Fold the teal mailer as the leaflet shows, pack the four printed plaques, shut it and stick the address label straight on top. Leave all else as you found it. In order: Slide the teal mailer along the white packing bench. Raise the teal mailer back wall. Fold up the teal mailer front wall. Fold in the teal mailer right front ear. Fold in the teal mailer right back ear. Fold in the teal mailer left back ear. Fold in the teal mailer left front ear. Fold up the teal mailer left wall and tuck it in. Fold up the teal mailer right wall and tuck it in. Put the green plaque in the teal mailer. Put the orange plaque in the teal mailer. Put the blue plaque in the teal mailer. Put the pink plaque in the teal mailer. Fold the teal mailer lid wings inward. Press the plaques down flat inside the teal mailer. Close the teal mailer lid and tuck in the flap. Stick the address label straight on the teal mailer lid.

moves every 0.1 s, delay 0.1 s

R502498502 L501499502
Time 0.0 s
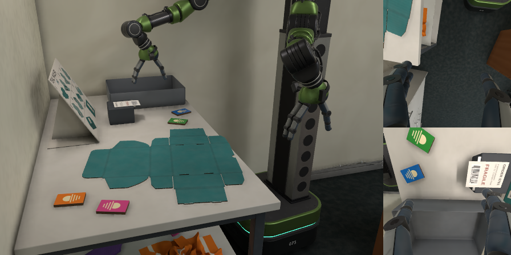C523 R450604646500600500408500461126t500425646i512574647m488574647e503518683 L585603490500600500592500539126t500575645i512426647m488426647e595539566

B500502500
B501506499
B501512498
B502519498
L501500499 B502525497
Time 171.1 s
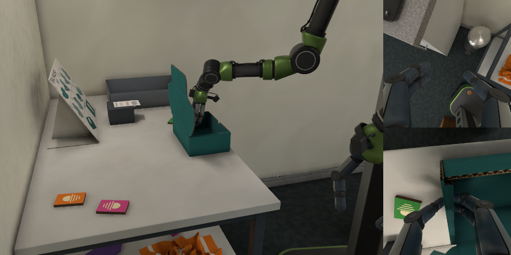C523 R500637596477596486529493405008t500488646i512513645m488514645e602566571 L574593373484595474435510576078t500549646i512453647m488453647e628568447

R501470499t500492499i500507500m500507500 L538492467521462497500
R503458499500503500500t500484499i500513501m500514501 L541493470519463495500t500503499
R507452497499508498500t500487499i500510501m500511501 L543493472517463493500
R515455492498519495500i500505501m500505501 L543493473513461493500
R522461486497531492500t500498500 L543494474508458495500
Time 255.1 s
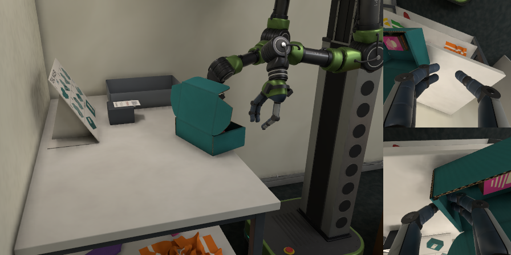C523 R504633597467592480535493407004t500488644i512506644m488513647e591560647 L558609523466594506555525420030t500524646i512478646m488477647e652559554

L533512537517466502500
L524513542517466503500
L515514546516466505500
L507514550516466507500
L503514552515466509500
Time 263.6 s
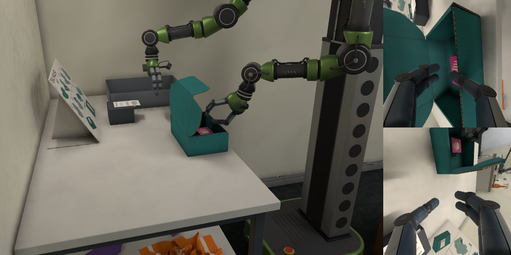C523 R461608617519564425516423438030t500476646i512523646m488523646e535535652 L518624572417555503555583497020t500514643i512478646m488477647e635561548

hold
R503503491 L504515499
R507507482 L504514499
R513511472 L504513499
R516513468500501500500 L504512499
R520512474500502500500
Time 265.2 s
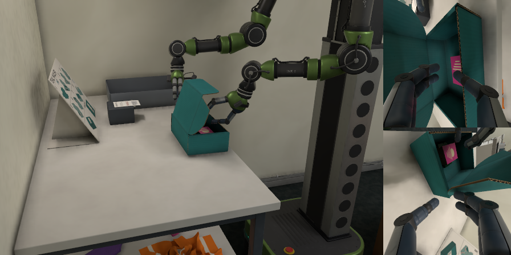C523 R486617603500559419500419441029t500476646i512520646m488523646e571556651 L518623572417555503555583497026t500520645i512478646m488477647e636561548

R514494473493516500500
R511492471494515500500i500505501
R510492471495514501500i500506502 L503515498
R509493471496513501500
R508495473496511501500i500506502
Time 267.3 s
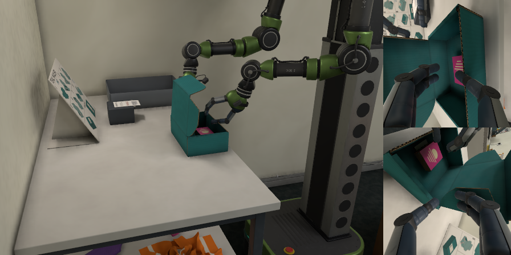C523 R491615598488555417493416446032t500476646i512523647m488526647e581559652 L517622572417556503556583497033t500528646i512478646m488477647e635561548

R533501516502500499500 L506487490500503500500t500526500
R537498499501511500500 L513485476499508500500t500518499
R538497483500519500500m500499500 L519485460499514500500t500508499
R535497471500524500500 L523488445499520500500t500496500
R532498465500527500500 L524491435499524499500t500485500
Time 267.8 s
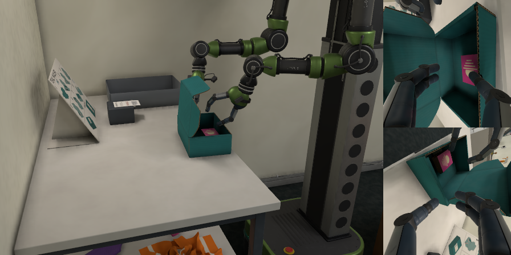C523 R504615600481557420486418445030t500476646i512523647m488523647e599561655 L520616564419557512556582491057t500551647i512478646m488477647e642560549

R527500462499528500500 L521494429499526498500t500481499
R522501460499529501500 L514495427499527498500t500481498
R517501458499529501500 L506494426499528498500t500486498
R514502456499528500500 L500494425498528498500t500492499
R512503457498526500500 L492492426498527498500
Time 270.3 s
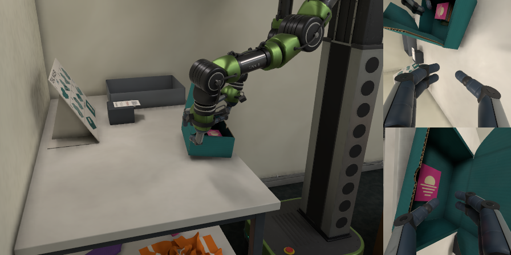C523 R518622567436560452451420465032t500474646i512523647m488523647e599561653 L498607499474565572521576439030t500524645i512478646m488477647e578536515

hold
Rt500487500
Rt500489500
Rt500492500
Rt500498501
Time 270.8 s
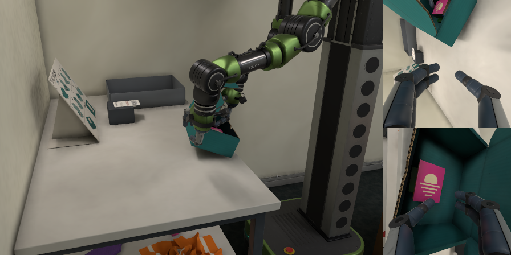C523 R518625568436560453451420465042t500464646i512523647m488523647e599561654 L497608499474565572521576439030t500524645i512478646m488477647e578537515

Rt500502501
Rt500504500
Rt500505500
Rt500506499
Rt500506499
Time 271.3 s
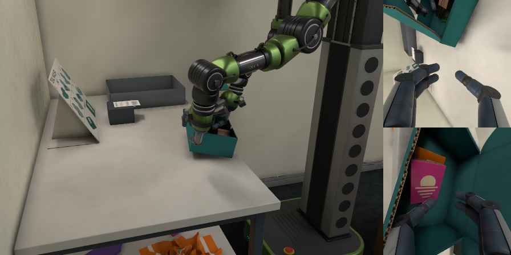C523 R518626568434556451454417467037t500469646i512523647m488523647e600561655 L497607499474565572521576439030t500524645i512478646m488477647e579537516

Rt500506499
hold
hold
hold
hold
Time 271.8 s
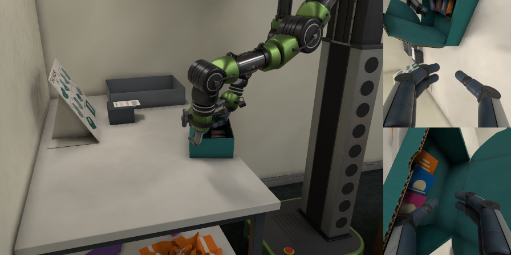C523 R518626568433556451455417467030t500475645i512523647m488523647e601561655 L497608499474565572521576439030t500524645i512478646m488477647e579537516

hold
hold
hold
hold
hold
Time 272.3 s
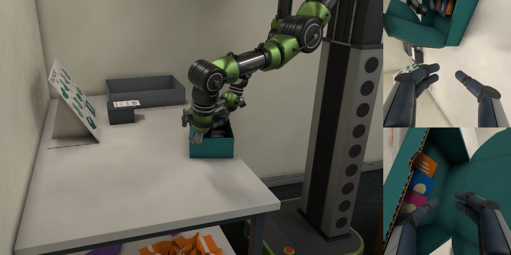C523 R518626568433556451455417467030t500476645i512523647m488523647e600561655 L497608499474565572521576439030t500524645i512478646m488477647e579537515

hold
hold
hold
hold
hold
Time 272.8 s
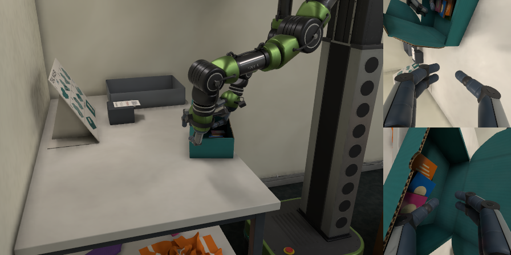C523 R518626568433556451455417467030t500476645i512523647m488523647e600561655 L497608499474565572521576439030t500524645i512478646m488477647e579537515

hold
hold
hold
hold
hold
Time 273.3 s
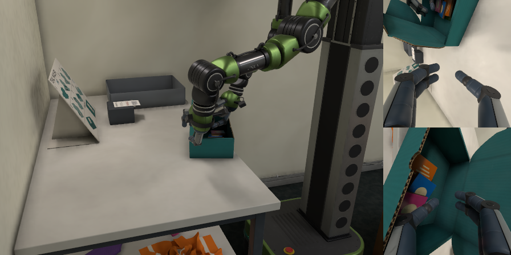C523 R518626568433556451455417467030t500476645i512523647m488523647e600561655 L497608499474565572521576439030t500524645i512478646m488477647e579537515

hold
hold
hold
hold
hold
hold
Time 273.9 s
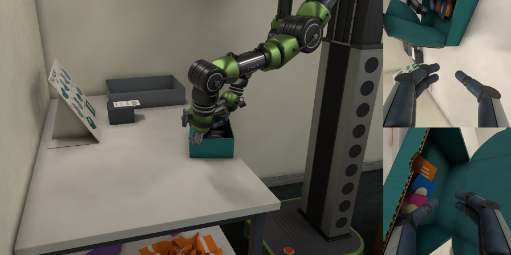C523 R518626568433556451455417467030t500476645i512523647m488523647e600561655 L497608499474565572521576439030t500524645i512478646m488477647e579537515

hold
hold
hold
hold
hold
hold
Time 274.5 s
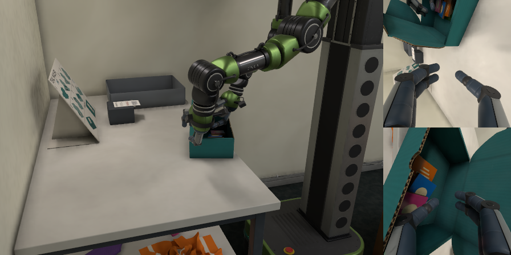C523 R518626568433556451455417467030t500476645i512523647m488523647e600561655 L497608499474565572521576439030t500524645i512478646m488477647e579537515

hold
hold
hold
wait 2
R501492501
R501485501
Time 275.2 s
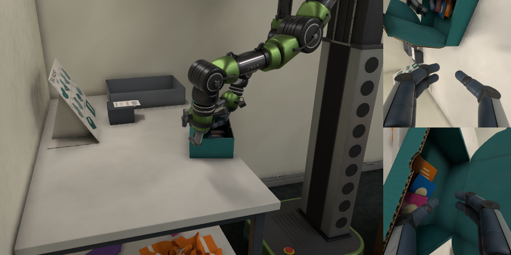C523 R518626568433556451455417467030t500476645i512523647m488523647e601561655 L497608499474565572521576439030t500524645i512478646m488477647e579537515

R502477501
R502473502501499500500
R503474504505496498500
R504479508510492496500
R505486513517486494500
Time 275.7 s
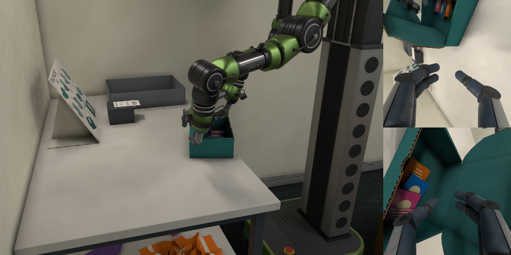C523 R518617569435558451454419463030t500476645i512523647m488523647e601561656 L497608499474565572521576439030t500524645i512478646m488477647e579537515

R507492517522481492500
R508497520527478492500
R509500522530477492500
R507502522531477494500
R505504522532477496500
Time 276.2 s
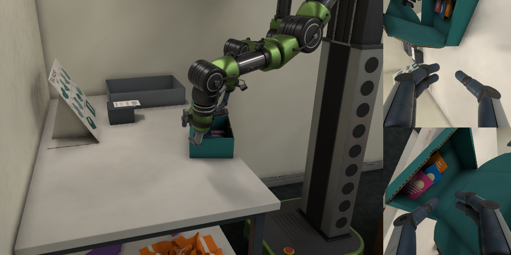C523 R522615576456581460463443426030t500476645i512523647m488523647e596561650 L497608499474565572521576439030t500524645i512478646m488477647e579537515

R503506522532477499500
R502508522531477501500
R502508519528479502500
R501506516523482503500
R501504511515489502500
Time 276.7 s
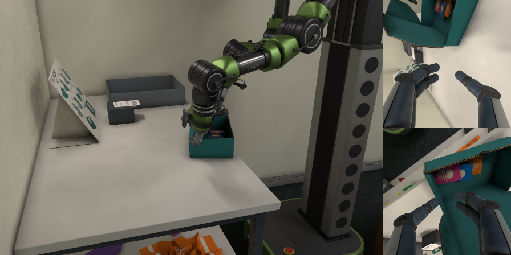C523 R523618586467593487492483402030t500476645i512523647m488523647e593560645 L497608499474565572521576439030t500524645i512478646m488477647e579537516

hold
hold
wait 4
R501499502
hold
hold
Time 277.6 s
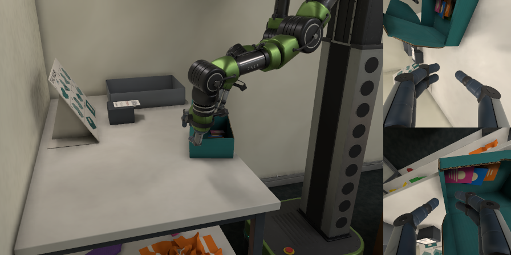C523 R523619588466594493499493400030t500476645i512523647m488523647e593560644 L497608499474565572521576439030t500524645i512478646m488477647e579537515

hold
R501508501499499500500
R501517501498499500500
R501525501497498500500
R501528501496499500500
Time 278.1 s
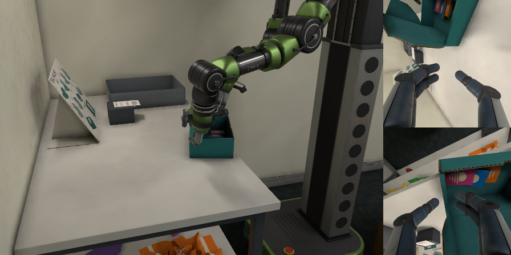C523 R523623588466594491500491400030t500476645i512523647m488523647e593560645 L497608499474565572521576439030t500524645i512478646m488477647e579537515

R501525501
R502520501
R501512501499499501500
hold
hold
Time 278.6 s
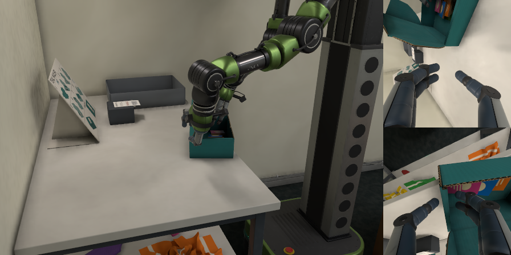C523 R523631588466593489502488401030t500476645i512523647m488523647e593560645 L497608499474565572521576439030t500524645i512478646m488477647e579537515

hold
Rt500504500i500496500m500496500 L510499500
Rt500505500i500495500m500495500 L520499498
Rt500505500i500495500m500495500 L531500498498500501500
Rt500505500i500495500m500495500 L537500499495500502500
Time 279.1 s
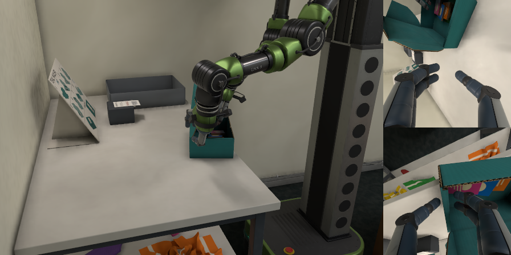C523 R523632588466593488502488401022t500480645i512519647m488519647e593560645 L502608498474565571521576438030t500524645i512478646m488477647e584541517

Rt500505500i500495500m500495500 L538501505489499503500
Rt500505500i500495500m500495500 L536501511482498504500
Rt500501500i500495500m500495500 L534502518476497505500
Rt500499500i500495500m500495500 L532502522472497506500
Ri500495500m500494500 L532502523470497506500
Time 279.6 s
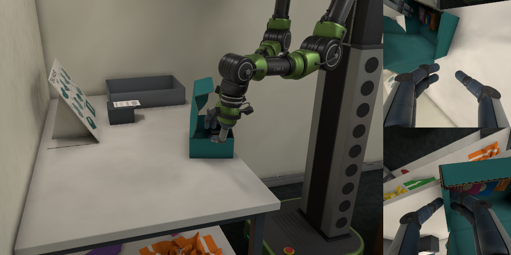C523 R523631588466593488502488401011t500484646i512512647m488512647e593560645 L517609502468580551519558421030t500524645i512478646m488477647e606556533

R500499501i500495500m500494500 L531502523469497506500
R497499502500499500500i500495500m500499500 L529503521471497506500
R493500504500497500500t500502499i500499499m500498499 L526503519474497505500
R487500506500495500500t500513495i500492496m500490495 L518502514481498504500
R482500508500493500500t500524488i500484491m500482491 L511500509488499503500
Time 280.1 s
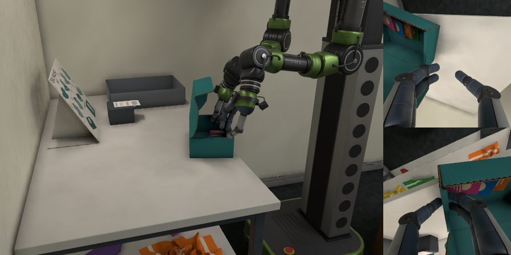C523 R521631589466593487505488401006t500485645i512508646m488508647e593560645 L529611509459590514520523405030t500524645i512478646m488477647e629561548

R477499509500491500500t500529483i500477487m500476487 L505500504
R474499510500489500500t500527484i500478488
R473499510500489500500t500526485m500476487
R473499510500489501500 L501499501
R475499510500490501500
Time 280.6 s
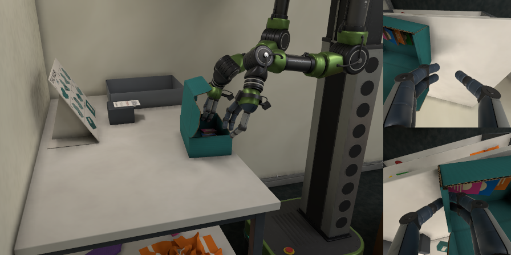C523 R510632592469593482520488403003t500487644i512507646m488507646e591560645 L530611510458590509520519404030t500524645i512478646m488477647e632561549

R477499510500491501500
R482499508500493500500
R487499506500495500500
R493499503
hold
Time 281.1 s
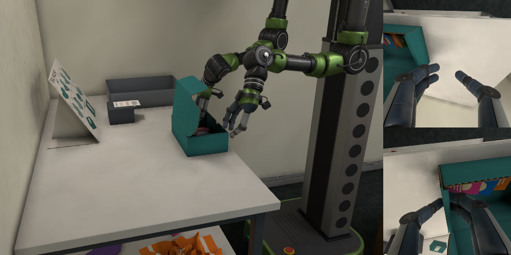C523 R503632595471593479530488405003t500487644i512507646m488507646e589560645 L530611510458590510520519404030t500524645i512478646m488477647e632561549

hold
hold
R501499501
hold
L501499501
L502499501
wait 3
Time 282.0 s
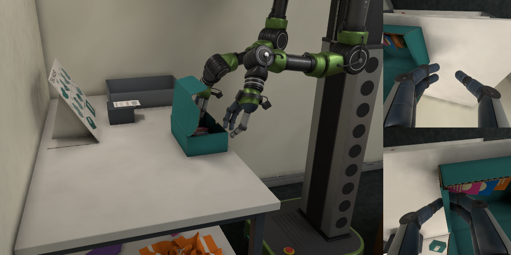C523 R502632595471593479530488405003t500487644i512507646m488507646e589560645 L530611510458590510520519404030t500524645i512478646m488477647e632561550

hold
Lt500490502i500502502m500502502
Lt500470501i500505506m500504506
Lt500452493i500510508m500508508
Lt500448483i500513506m500514505
Rt500525486m500475486 Lt500463483i500510503m500512502
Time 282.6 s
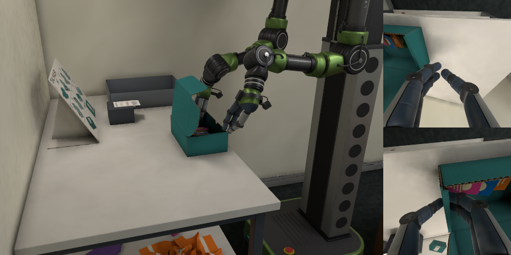C523 R502632595471593479530488405003t500487644i512507646m488507646e589560645 L530611510458590510520519404000t500483644i512480656m488480656e632561550

Lm500510500
Lt500481487i500511499m500511499
Lt500485489i500511499m500512499
L500500503t500484487i500510499m500511499
L494500515t500485488i500510499m500512499
